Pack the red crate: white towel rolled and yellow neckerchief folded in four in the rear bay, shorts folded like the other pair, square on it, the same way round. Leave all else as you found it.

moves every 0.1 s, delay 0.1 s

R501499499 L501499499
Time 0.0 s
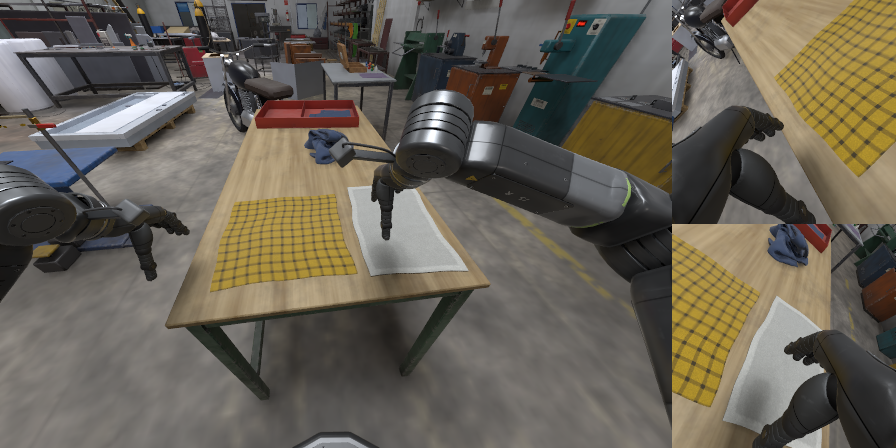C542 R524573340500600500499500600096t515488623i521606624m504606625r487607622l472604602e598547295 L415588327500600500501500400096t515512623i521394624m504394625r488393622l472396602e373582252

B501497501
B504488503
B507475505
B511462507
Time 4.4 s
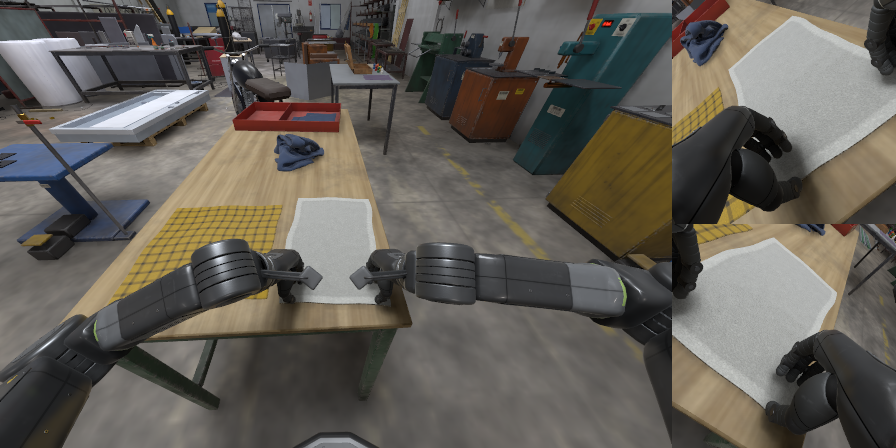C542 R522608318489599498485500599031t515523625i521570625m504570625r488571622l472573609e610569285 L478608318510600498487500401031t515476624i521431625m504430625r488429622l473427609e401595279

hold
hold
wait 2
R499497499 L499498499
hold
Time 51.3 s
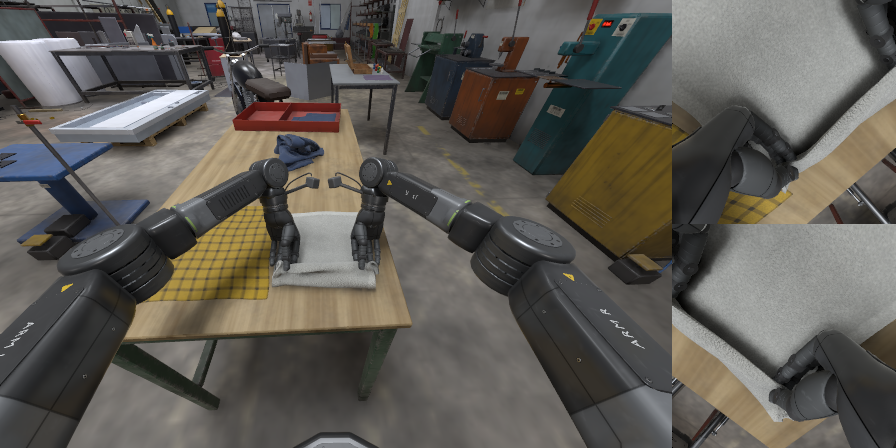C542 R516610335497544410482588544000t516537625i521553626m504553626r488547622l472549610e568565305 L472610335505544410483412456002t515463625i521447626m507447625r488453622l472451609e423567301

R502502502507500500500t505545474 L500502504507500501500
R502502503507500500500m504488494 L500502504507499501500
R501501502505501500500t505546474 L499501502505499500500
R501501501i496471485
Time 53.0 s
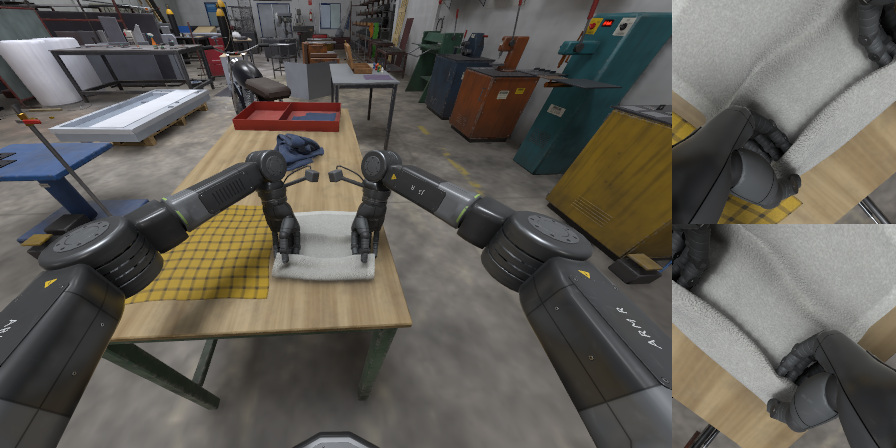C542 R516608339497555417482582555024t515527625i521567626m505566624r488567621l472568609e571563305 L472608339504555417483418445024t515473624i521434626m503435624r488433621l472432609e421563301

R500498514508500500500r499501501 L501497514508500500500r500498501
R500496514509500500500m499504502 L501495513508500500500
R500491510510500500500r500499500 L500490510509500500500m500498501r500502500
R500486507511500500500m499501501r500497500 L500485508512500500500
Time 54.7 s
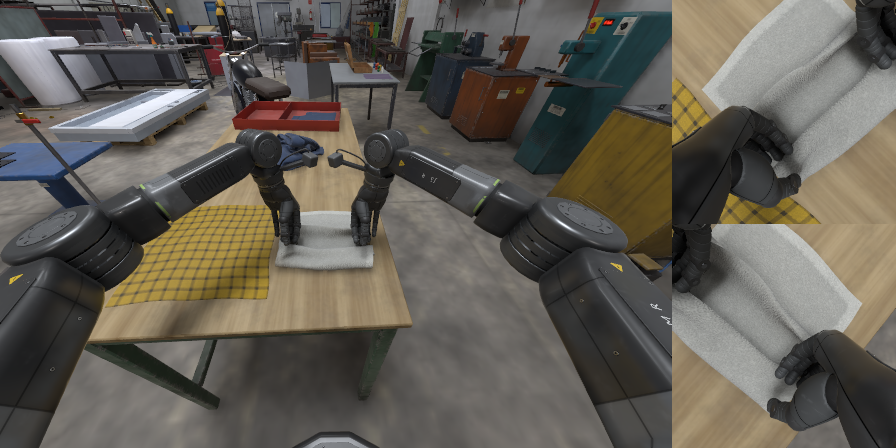C542 R516602349497576435481563575024t515527625i521566626m504566625r487567622l472569609e576557304 L472601348504576436483437424024t515472624i521434626m504434625r488433622l472432609e416558299

R497501504504500500500 L499501504504500500500
R497501504504500500500 L499501505504500500500
R498501503504500500500 L499502504504500500500
R499504502503500500500 L499504502503500500500
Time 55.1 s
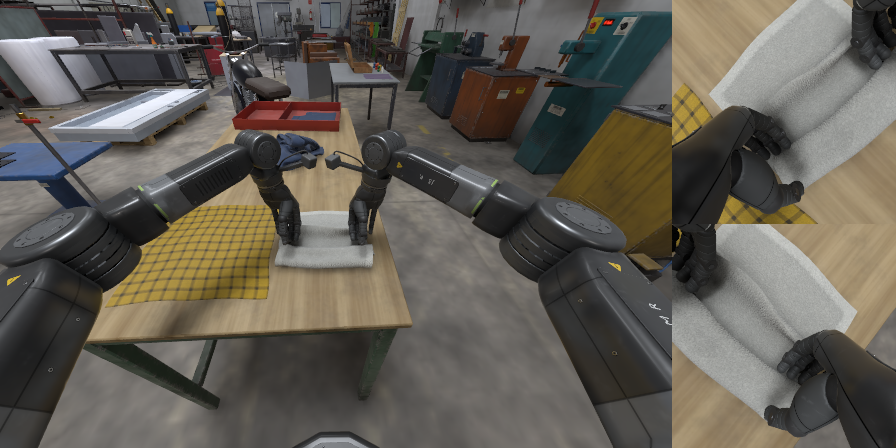C542 R515603351497580440481558579041t514519625i521575626m504575625r487575622l472577609e576557304 L471602351504580440483442421041t515481625i521425626m504425625r488424622l472423609e416558299

R500507500 L499506500e499500499
R500509499 L500508499
R500508499 L500508499
R500509499 L500509499
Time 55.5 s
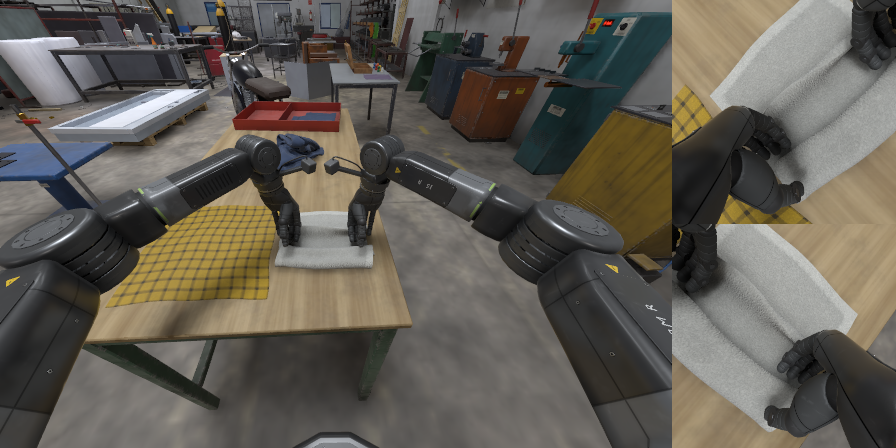C542 R514606352497582442482556581041t514519625i521575626m504575625r487575622l472577609e576558304 L471605352504581442483444419041t515481625i521425626m504425625r488424622l472423609e415558299

R500507498 L500508498
R501504495 L500505495
R501501491 L500501491
R500499489 L501499489
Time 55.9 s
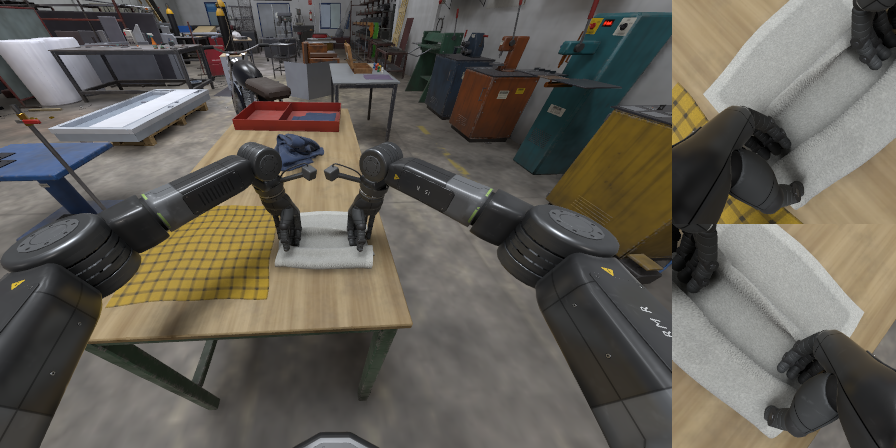C542 R514609351497582442482556581041t514519625i521575626m504575625r487575622l472577609e576560303 L471609351504581442483443419041t515481625i521425626m504425625r488424622l472423609e414560298

R500499489 L501498489
R501499490 L500499490
R501499489 L500499490
R500499489 L501499489
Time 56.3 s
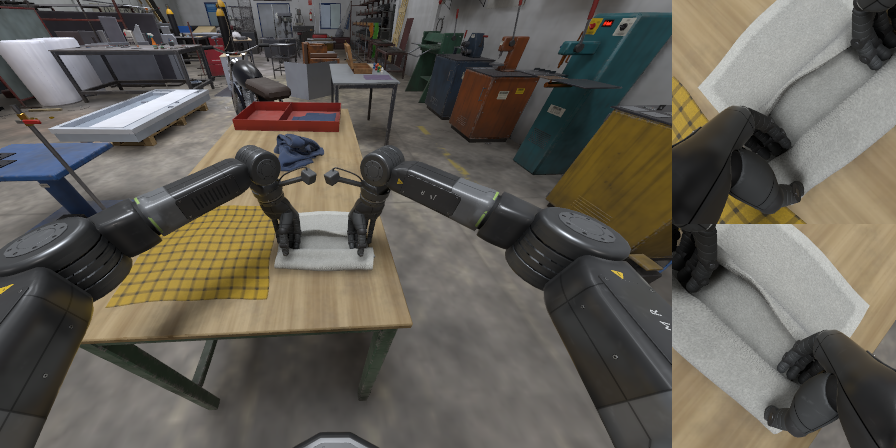C542 R514609348497582442481556581041t514519625i521575626m504575625r487575622l472577609e579560303 L471609348504582442483444419041t515481625i521425626m504425625r488424622l472423609e411561297

R500499489 L501498489
R500499490 L500499489
R500499490 L500499489
R501499489 L500499489
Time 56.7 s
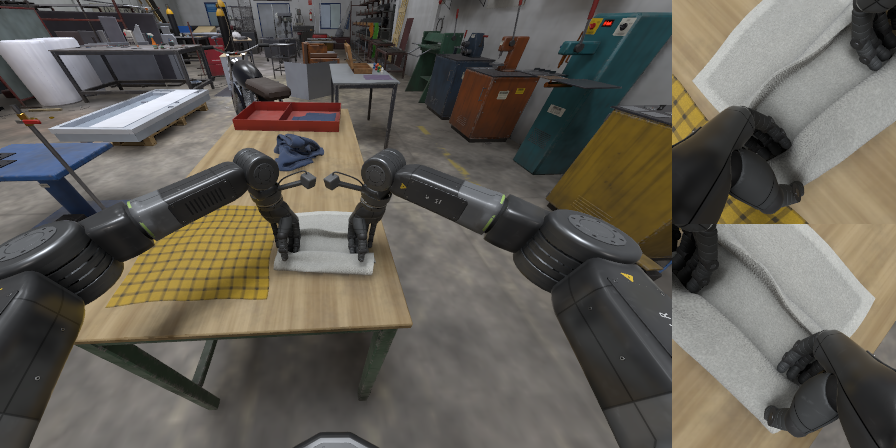C542 R514609344497582442481556581041t514519625i521575626m504575625r487575622l472577609e582560302 L471609344504582442483444419041t515481625i521425626m504425625r488424622l472423609e409561296

R501499490 L500499490
R500499493
hold
hold
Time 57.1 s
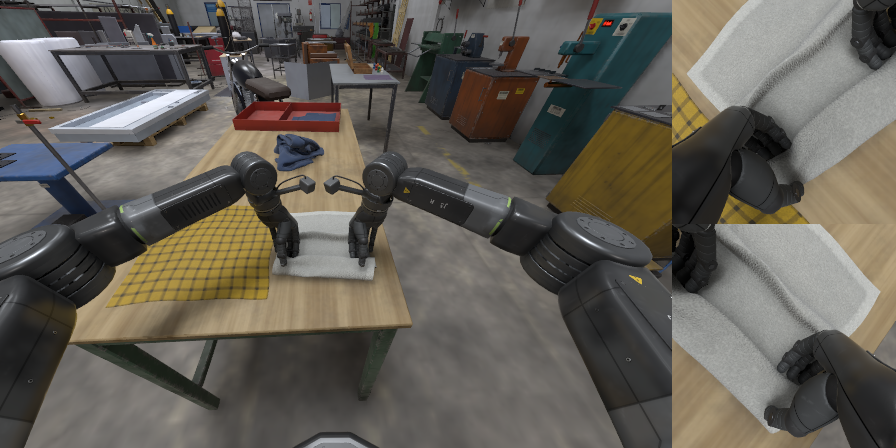C542 R514609340497582442482556581041t514519625i521575626m504575625r487575622l472577609e584561301 L471609340504582442483444419041t515481625i521425626m504425625r488424622l472423609e406562295

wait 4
L501498499
hold
hold
hold
R501498497 L500499495
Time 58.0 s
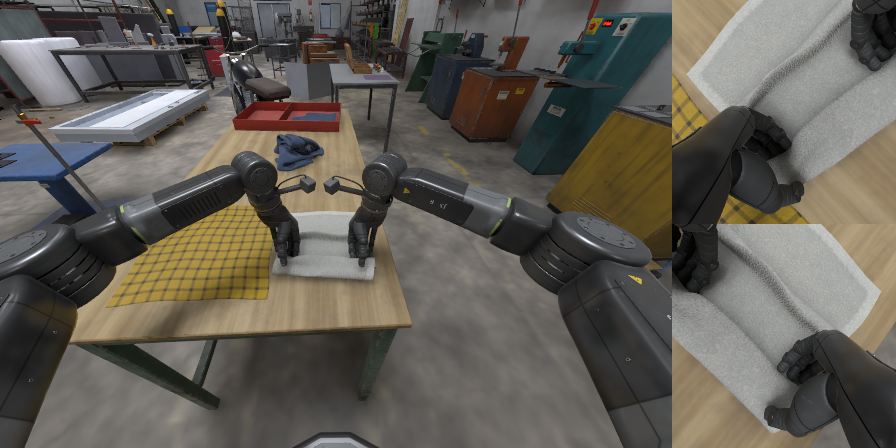C542 R514609340497582442481556581041t514519625i521575626m504575625r487575622l472577609e584561301 L471609340504581442483444419041t515481625i521425626m504425625r488424622l472423609e407562295

R501498495 L500499492
R500498493 L500499490
R500499493 L500499490
R500499493 L500499490
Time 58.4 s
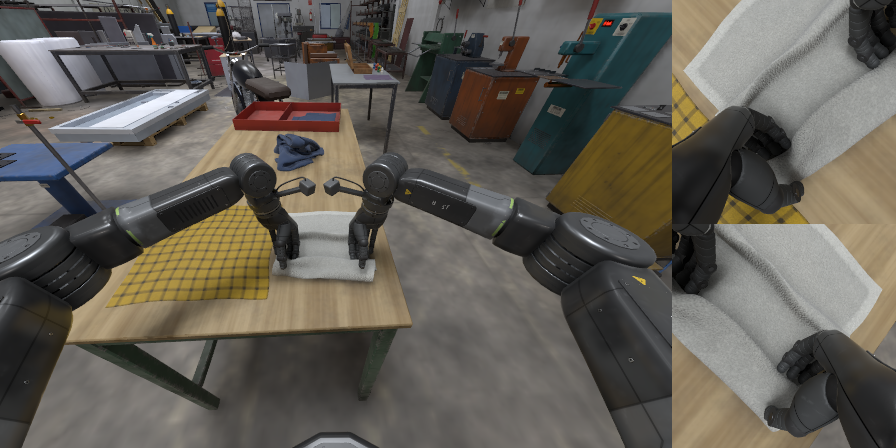C542 R514609339497582442481556581041t514519625i521575626m504575625r487575622l472577609e585561301 L471609338504582442483444419041t515481625i521425626m504425625r488424622l472423609e405562294

R501498494 L500498491501500500500
R500492497503500500500 L501491496504500500500
R500485500507500500500 L500484500506500500500e495490498
R500480502509500500500 L500480503508500500500
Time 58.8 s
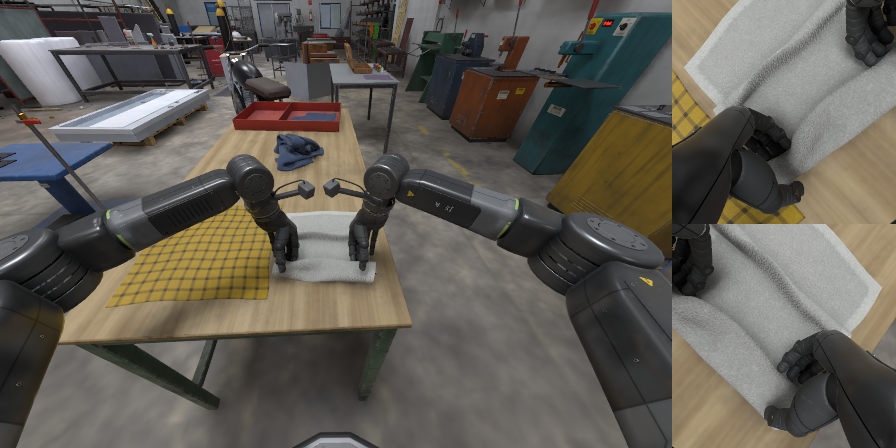C542 R514607337497583445482554582041t514519625i521575626m504575625r487575622l472577609e587560300 L471607335504583445483446417041t515481625i521425626m504425625r488424622l472423609e403562293

R501482501509500500500 L500482501509500500500
R501487497512500500500 L501487498513500501500
R500494491516500500500 L500494493516499501500
R500498488518500499500 L500498489518500501500
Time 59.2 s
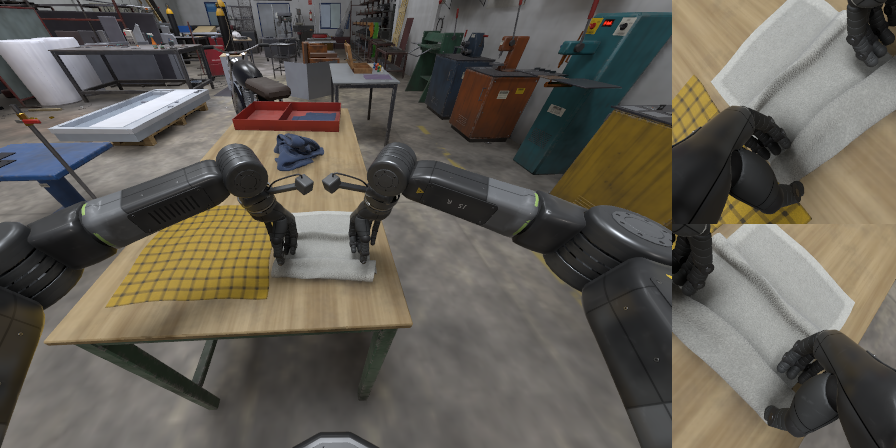C542 R514602338497591458482541589041t514519625i521575626m504575625r487575622l472577609e590557299 L471601336503591458483460410041t515481625i521425626m504425625r488424622l472423609e400558291

R500499488519500499500 L500498488518500501500
R500499488519500500500e513496493 L500499488519500501500
R500499488518500500500 L500499489519500500500
R500499488518500500500 L500500489518500501500
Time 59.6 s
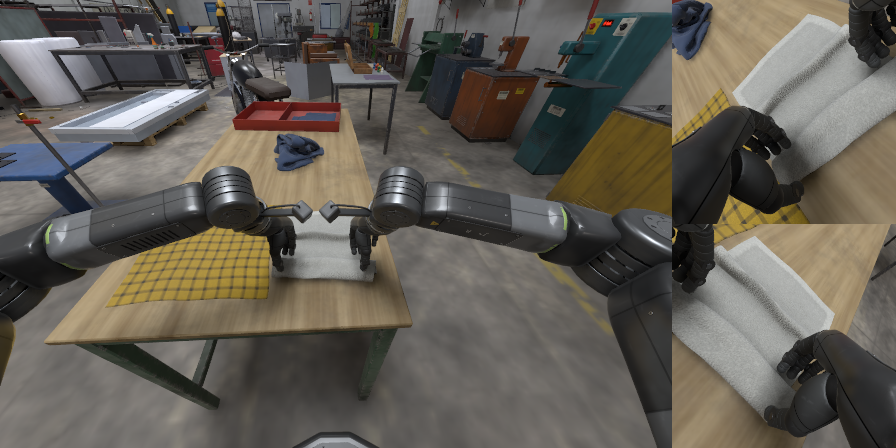C542 R514602335498598480482519597041t514519625i521575626m504575625r487575622l472577609e596556296 L471601334502598480484481403041t515481625i521425626m504425625r488424622l472423609e394558287

R501500487518500499500 L500500489518500501500
R501500487518500499500 L500500489518500501500e491503492
R500500488518500499500 L500499489518500501500
R500500488519500499500 L500500489518500501500
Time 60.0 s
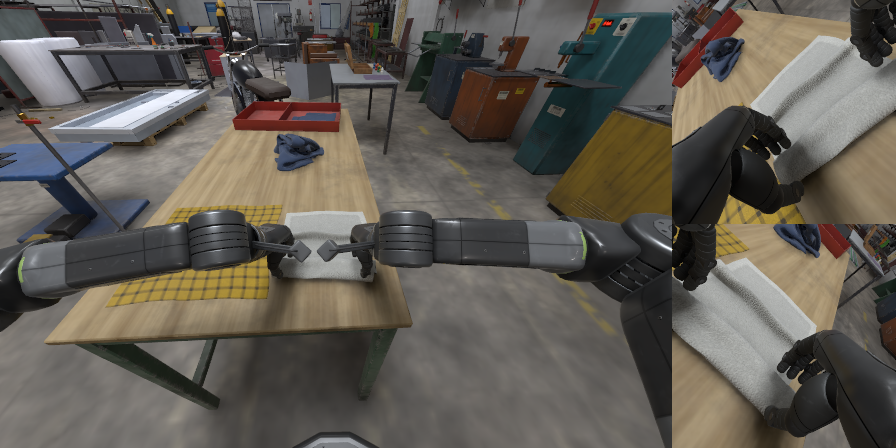C542 R514602331499600509482491598041t514519625i521575626m504575625r487575622l472577609e599556295 L471602330501600509484509402041t515481625i521425626m504425625r488424622l472423609e389560283

R500500488519500499500 L500501488519500501500
R500500488518500500500 L500501489519500501500
R500501489517500500500 L500500490517500501500
R500500492511500500500 L500499493511500500500
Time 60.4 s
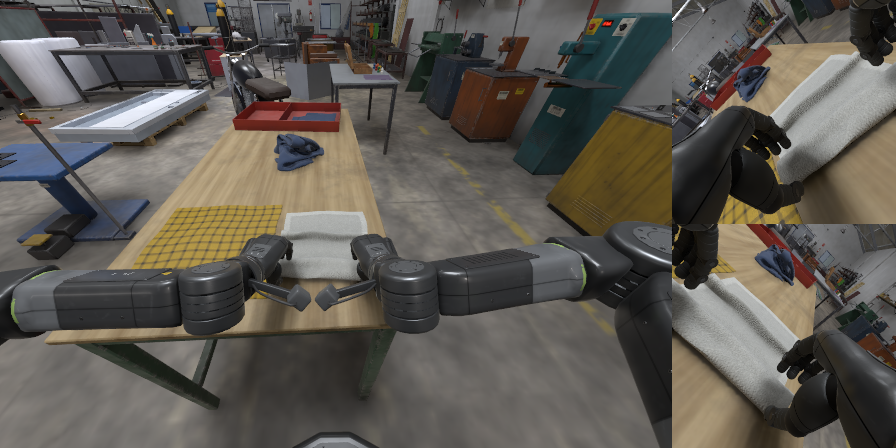C542 R514602328499595531482469593041t514519625i521575626m504575625r487575622l472577609e599559295 L471602327500595532484531406041t515481625i521425626m504425625r488424622l472423609e388564281

hold
hold
hold
hold
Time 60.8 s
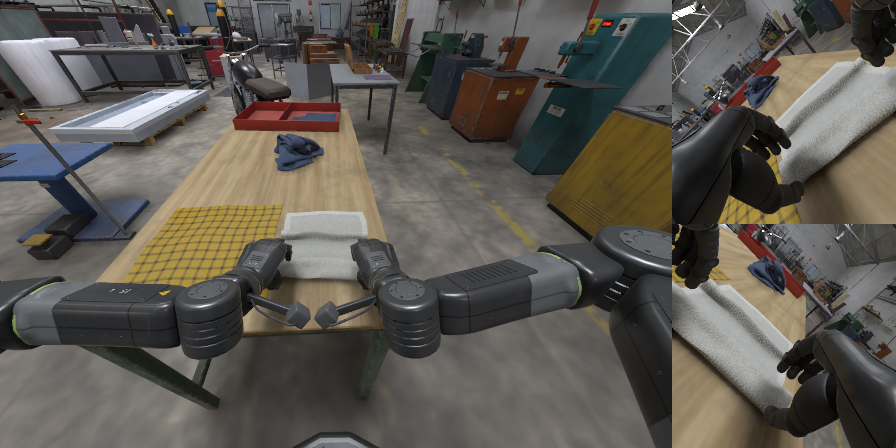C542 R514602326499591540482460590041t514519625i521575626m504575625r487575622l472577609e598561295 L471602326500591541484540410041t515481625i521425626m504425625r488424622l472423609e387566280

Li500499500
Lt515494500i500490500m500495501r500499500
Lt541473492i502468495m500479503r499488501l499496499
Lt551452477i504447483m500446494r498471499l496487498
Lt534438461i505450476m500441485r496445485l491470489
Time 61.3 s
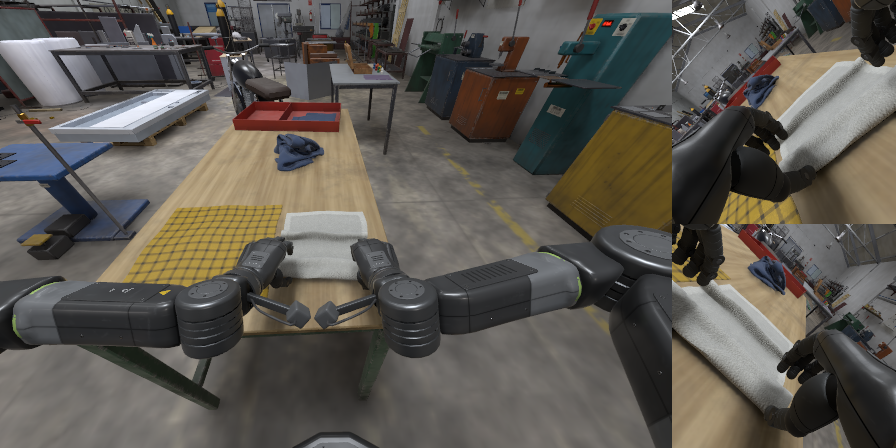C542 R514602326499592540482460590041t514519625i521575626m504575625r487575622l472577609e598561295 L471602326500591541484540410045t546465622i522402623m504409628r487416623l472420609e387566280

Lt502441457i504467477m501456480r496450480l490466482
Lt486462472i502486488r497467479l493472481
Lt489485489i500494494m500490491r499487488
Lt491495499i500498498m500493493r500494494l499494494
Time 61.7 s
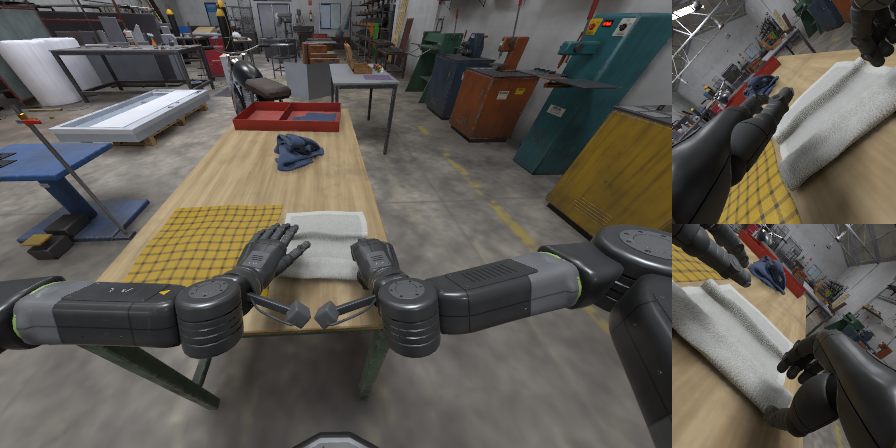C542 R514602326499592540482460590041t514519625i521575626m504575625r487575622l472577609e598561295 L471602326500591541484540410029t562399575i527358599m505354609r483359602l461380589e387566280

Rt501500500i500501500 Lm500495495l499498497
Rt516507500i501510500m500505501r500501500 Lm500496497
Rt542527492i502535495m500522503r500512501l499504500 Lt498499499
Rt551548476i504553483m500548498r498529500l495517497 Lt501500499
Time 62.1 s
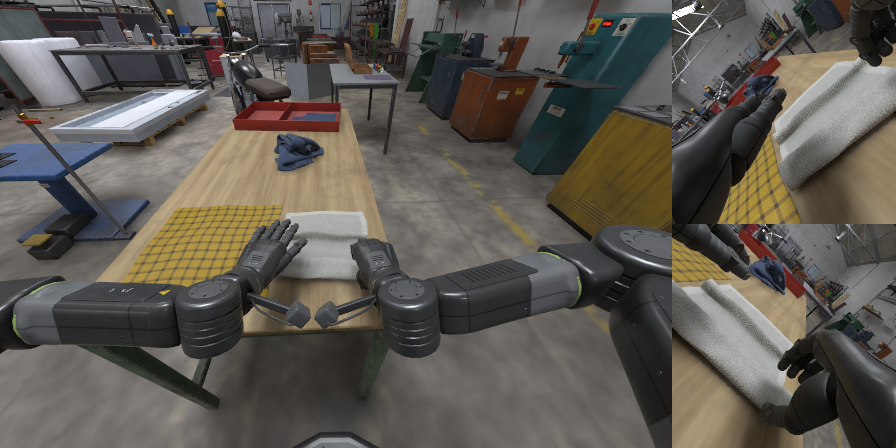C542 R514602326499592540482460590042t519520625i521578626m504576626r487576622l472577609e598561295 L471602326500591541484540410030t556397575i527357597m504347602r483355598l460377585e387566280

Rt533561461i504549476m500560484r496556485l492529490 Lt500500499
Rt502559457m500545480r496550480l491535481
Rt487538471i502511490m500523485r498528483l493526481
Rt489515488i501507493m500510491r499510491
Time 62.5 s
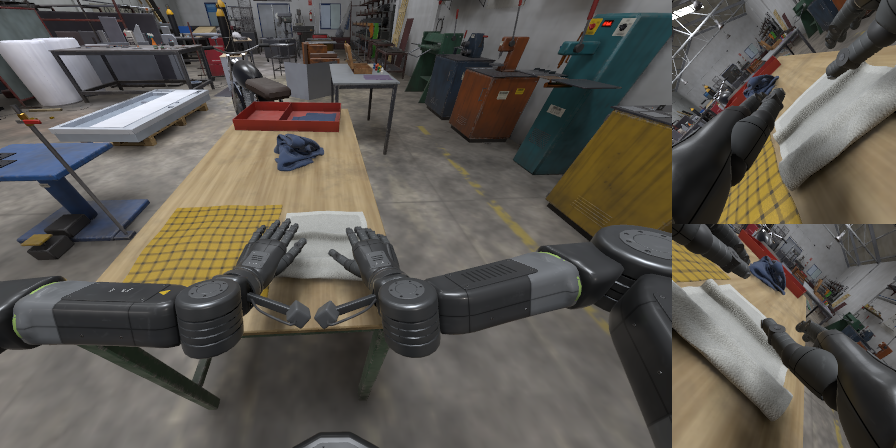C542 R514602326499592540482460590031t569594579i526638603m504643612r483636607l462614595e598561295 L471602326500591541484540410030t555396574i527357597m504346602r483355598l460377585e387566280

Rt490505499m500508492r500506494l499506494
R500501499501499500500t496502500r500506494 L500500499
R498507496501498501500t497502500l500501499 L500507497501502499500
R496515492502497503500t498501500l500501499e494479504 L501516494502503498500
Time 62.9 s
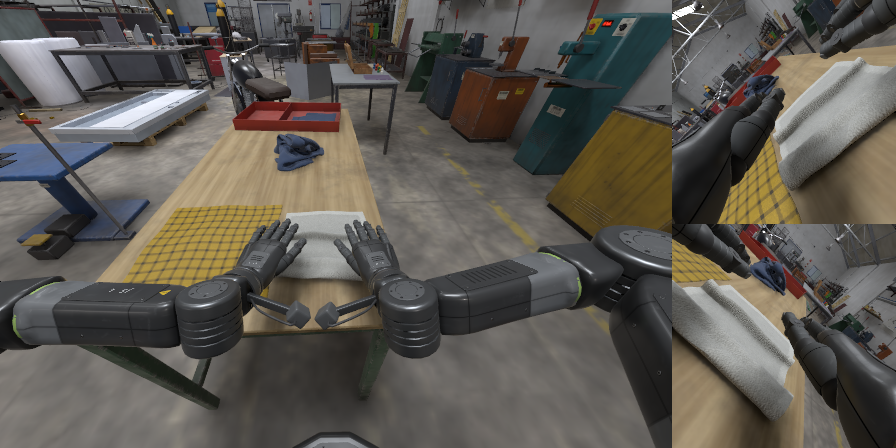C542 R514603326499591541481460590030t557603574i527643597m504653603r483644599l460623585e598561295 L471602326500591541483540410030t555396574i527357597m504346602r483355598l460377585e387566280

R493518490502496504500t499500500l499501498e479444511 L501518493502503497500
R494515491501497503500t501499500l499501498e460417513 L500516494501503497500
R494516490500497502500t501500500e430404509 L499514495501503497500e496505492
R501514494l500501499e407404497 L500515495502503497500e495507492
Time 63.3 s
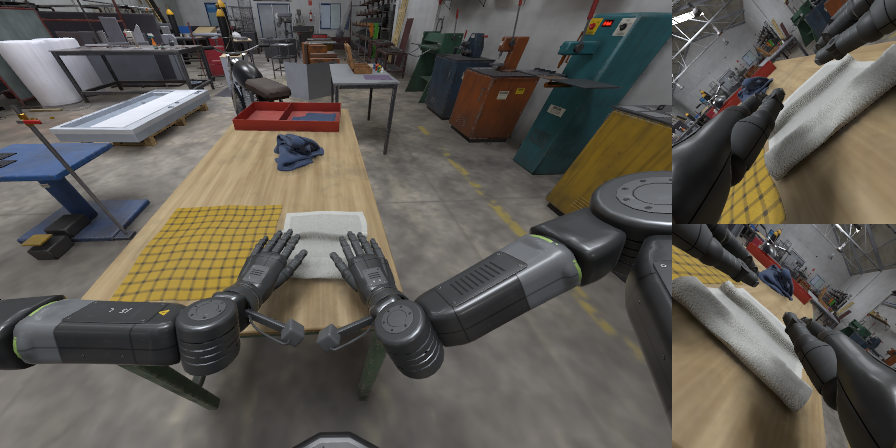C542 R511610323493590542479457588030t556604574i527643597m504653602r483645598l460622587e590544298 L471609324505590542481543412030t555396574i527357597m504346602r483355598l460377585e385571276

R505510498501500500500t499501500e416430490 L500519494502503497500
Rl500502497e454468491 L500519494501503497500
R503500499t500499500 L501511496
Rt499500500
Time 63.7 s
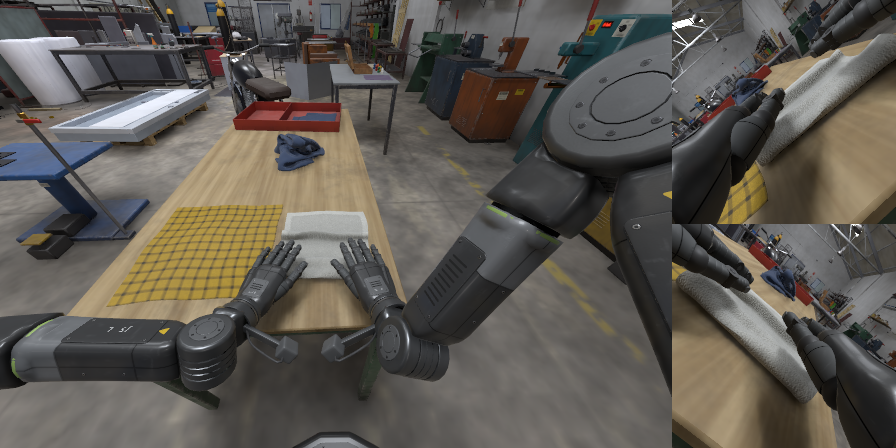C542 R512613322491590544478456587029t556604574i527643597m504653602r483645598l460623586e561516297 L472616322510589544479545413030t555396574i527357597m504346602r483355598l460377585e383574273

hold
Rl500502498
hold
hold
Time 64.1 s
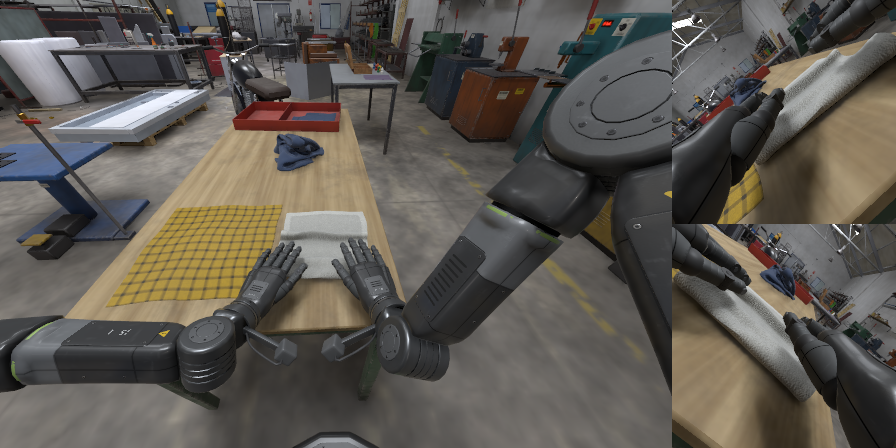C542 R512613322492590543478456587029t555604574i527643597m504653602r483645598l461622587e560516296 L471617322511589544479545413030t555396574i527357597m504346602r483355598l460377585e382575272

R500499504l499502498 L501498504
R500499509500501500500 L501498509
R500498512 L501498511
R500498512 L501499511
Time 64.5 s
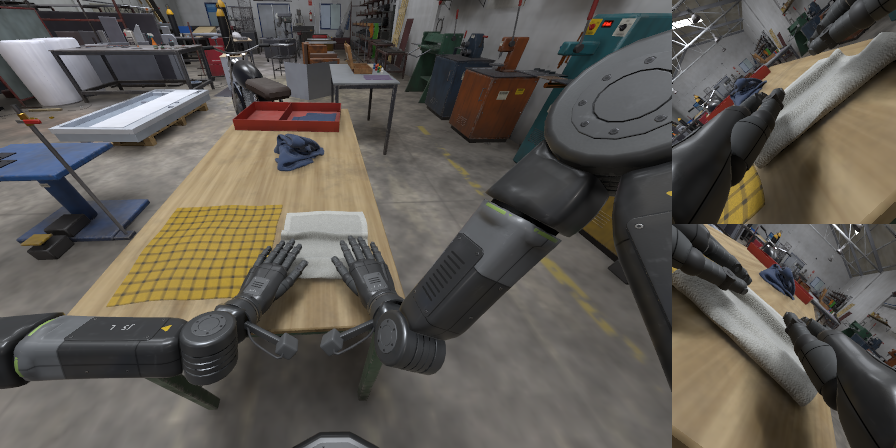C542 R512613324492590543478456587029t555604574i527643597m504653602r483645598l460624585e561516296 L471617324511589544479545413030t555396574i527357597m504346602r483355598l460377585e383574272

R501498512 L501499511
R501499512 L501499511
R501499511e508502501 L501498511
R500499511 L501498511501500500500
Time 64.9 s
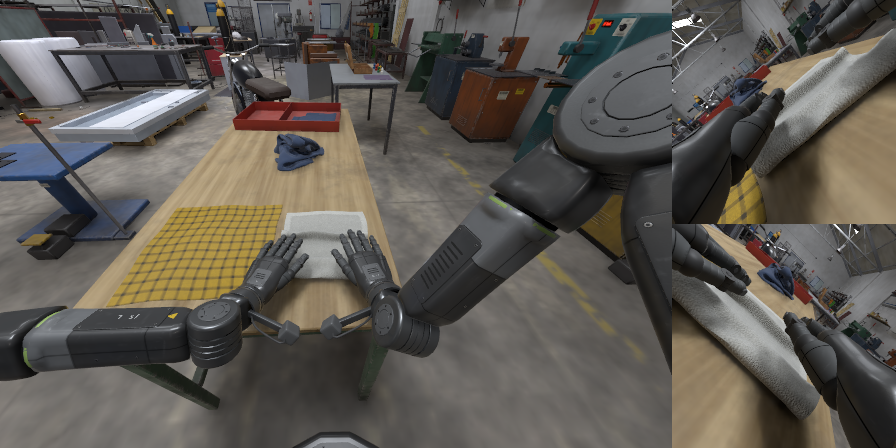C542 R512613330492590543479456587029t555604574i527643597m504653602r483645598l460623585e562515296 L472617329511589544479545413030t555396574i527357597m504346602r483355598l460377585e383574273

R500498512 L500498511
R500498512500500500500 L500499511
R501498512 L500499511
R501499511 L501499511
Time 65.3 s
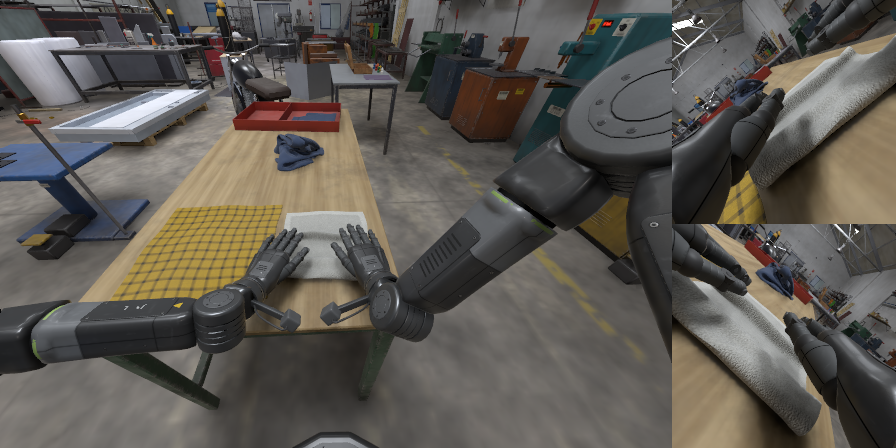C542 R512613335492590543479456587029t555604574i527643597m504653602r483645598l460623585e564516296 L471617334511589544479546413030t555396574i527357597m504346602r483355598l460377585e384574274

R501498512 L501498511
R501498512e506503501 L501498511
R501498512e506503501 L501498511
R500499510e503502501 L501498510
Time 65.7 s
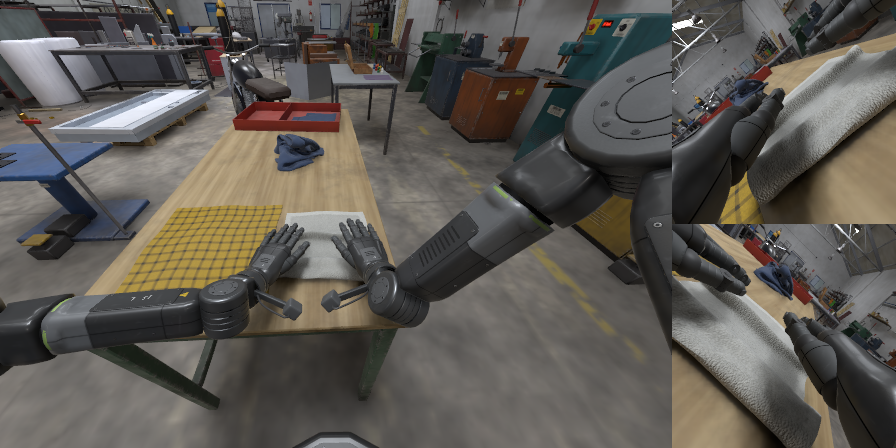C542 R512613340492590543479456587029t555604574i527643597m504653602r483645598l460624585e566516296 L471617339511589544479546413030t555396574i527357597m504346602r483355598l460377585e385573275

R500499507500500500500e502503501 L500499507
Re500500500
hold
hold
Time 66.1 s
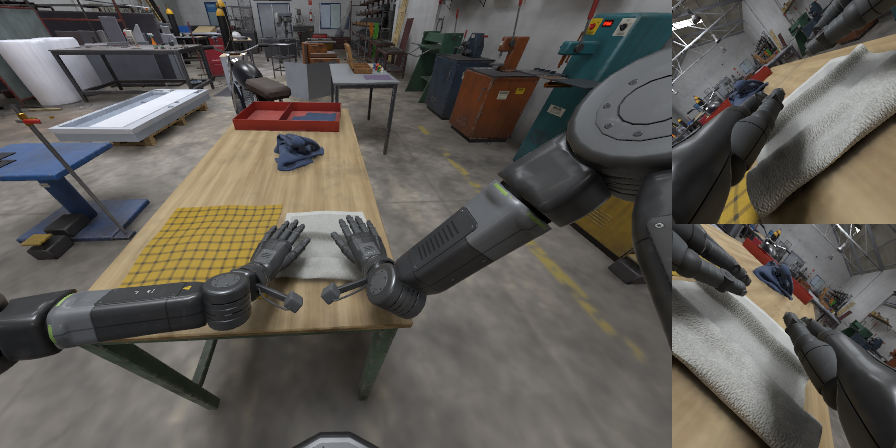C542 R511613342492590543479457588029t555604574i527643597m504653602r483645598l460624585e567517296 L471617341511589544479546413030t555396574i527357597m504346602r483355598l460377585e385573276

hold
hold
R503502488500503501500e503507503 L500500491500501500500e498497498
R504504477501505502500e507514506 L500500482499502500500
R504505471501507501500e509520509 L500500476499502500500
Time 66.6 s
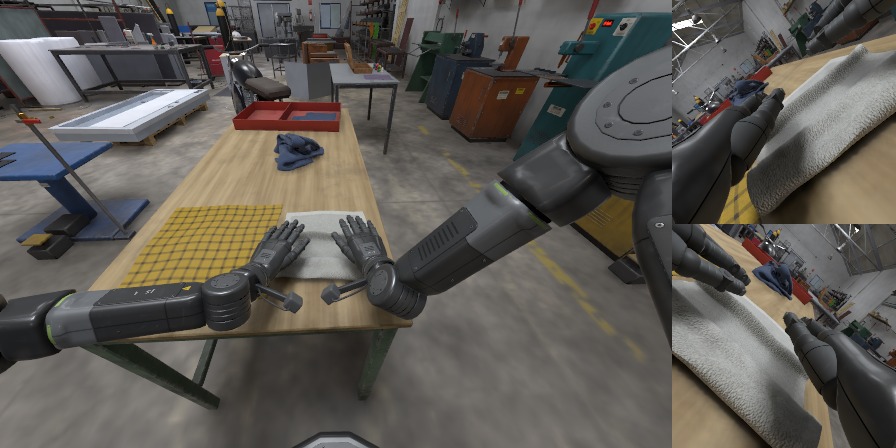C542 R512613341493590543480456588029t555604574i527643597m504653602r483645598l460624585e567517296 L471617340511589544479546414030t555396574i527357597m504346602r483355598l460377585e385572276

R504505472500507501500e508524509 L500501476499502501500
R503505472500508501500e505524509 L499501477500502501500e493502491
R503506472500508501500e504527510 L499503477499503501500
R503506472500508501500e503529510 L499503478
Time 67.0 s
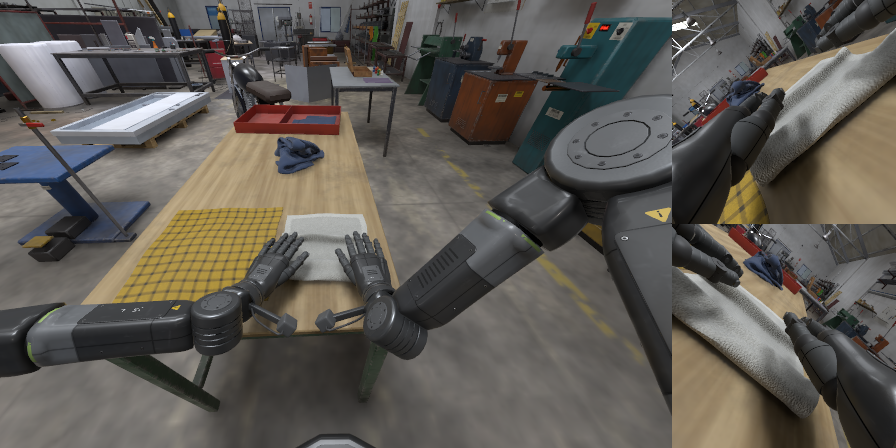C542 R513616332495590544488456589029t555604574i527643597m504653602r483645598l460624585e570527301 L471618333512589543476545414030t555396574i527357597m504346602r483355598l460377585e382573273

R503504475500507501500e503529508 L500500480499502500500
R502508482e499525506 L501504484
R502513491500502500500 L500511491500501500500
R501515498 L500513497
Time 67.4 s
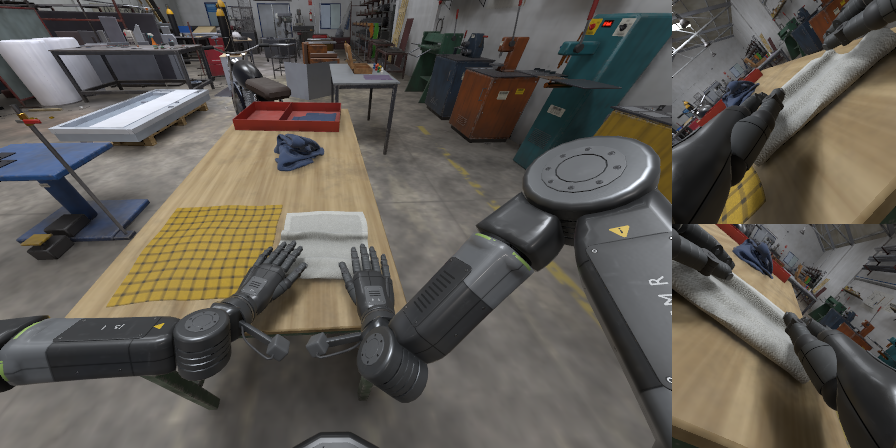C542 R514618320498590544499456590029t555604574i527643597m504653602r483645598l460624585e570537304 L470619323513590542474544414030t555396574i527357597m504346602r483355598l460377585e380573269

R500516499e501518504 L500513499
R500515498e506523503 L501512498
R501514498e502518502 L502512498
R501508498e496507501 L502507498
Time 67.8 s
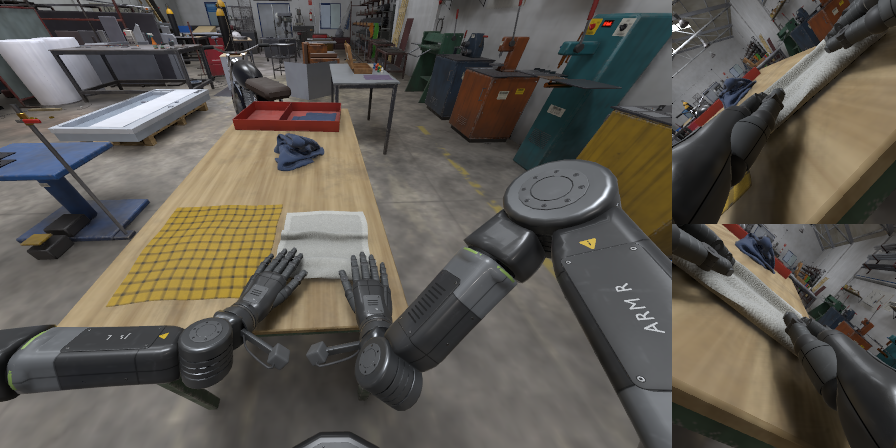C542 R514624320499590544499456590029t555604574i527643597m504653602r483645598l460624585e570545305 L470624323513590542473544414030t555396574i527357597m504346602r483355598l460377585e380576268

hold
L500499499
hold
hold
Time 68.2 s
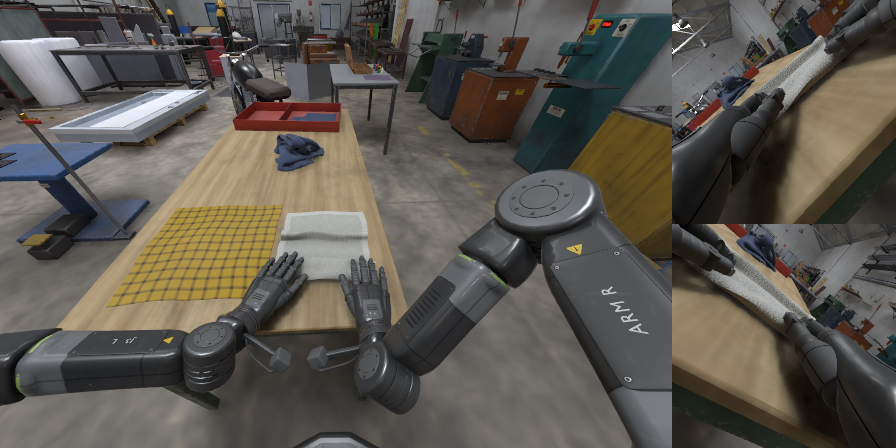C542 R514627320499589545499455589029t555604574i527643597m504653602r483645598l460624585e569547305 L471627323513590542473544414030t555396574i527357597m504346602r483355598l460377585e381578268

R501499505 L500499504
R501499510 L500499509
R501499512 L501499512
R501499512 L501499512
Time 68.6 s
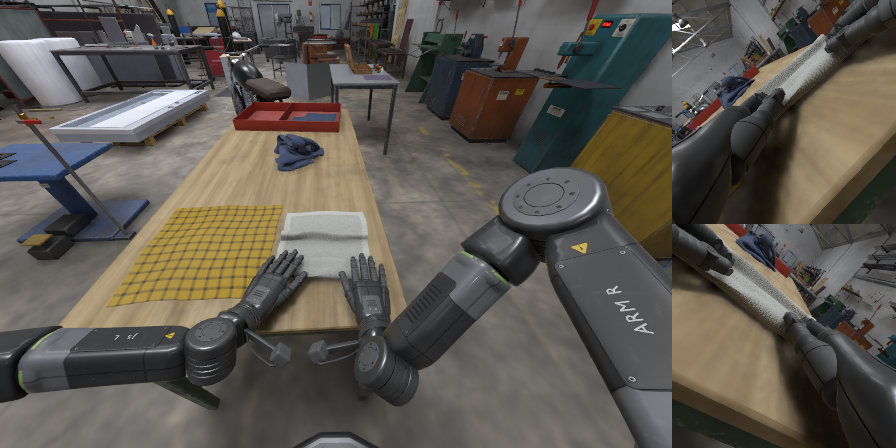C542 R514627322499590545499455590029t555604574i527643597m504653602r483645598l460624585e570546305 L470627324513590542473544414030t555396574i527357597m504346602r483355598l460377585e381577269

R500499512 L501498511
R500499512 L501498511
R501499512 L501499511
R501499512 L500499512
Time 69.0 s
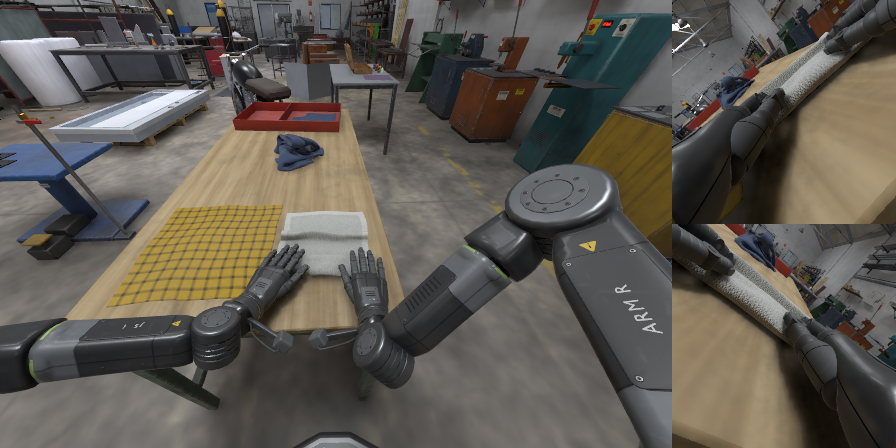C542 R514627327499590544499456590029t555604574i527644597m504653602r483645598l460624585e571545305 L470627330513590542473544414030t555396574i527357597m504346602r483355598l460377585e382577270

R501499512 L500499511
R500499511 L501499511e503496506
R501499511 L501499511
R501498512 L501499511
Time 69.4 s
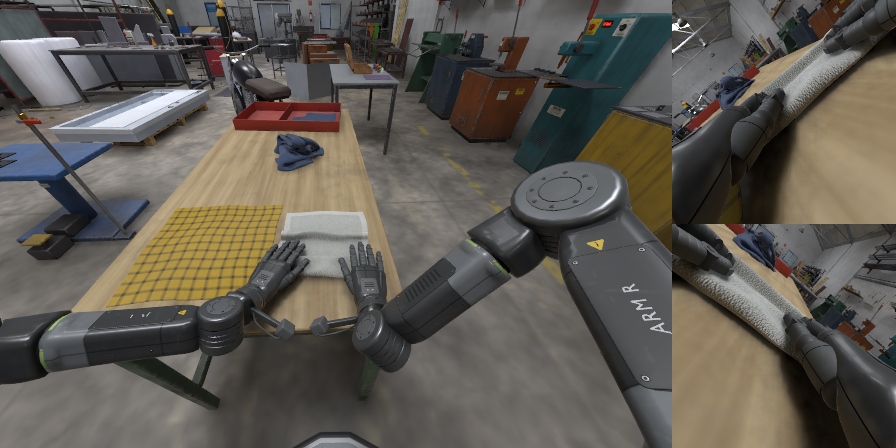C542 R514627332499590544499456590029t555604574i527644597m504653602r483645598l460624585e572544304 L470627335513590542473544414030t555396574i527357597m504346602r483355598l460377585e383576272

R501498512 L501499510
R500499512 L500499511
R500499511 L500498511
R500499511 L501498511
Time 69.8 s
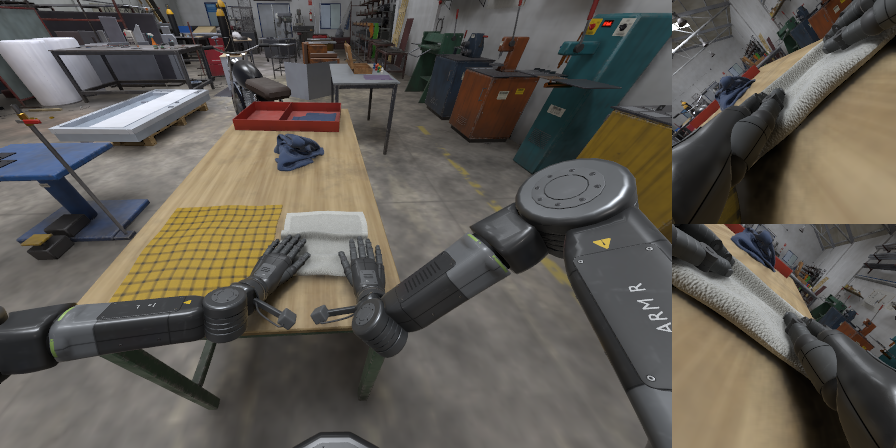C542 R514627337499590544499456590029t555604574i527644597m504653602r483645598l460624585e573543304 L470627339513590542473544414030t555396574i527357597m504346602r483355598l460377585e384575273

R501498507 L501498507
hold
R501499499
hold
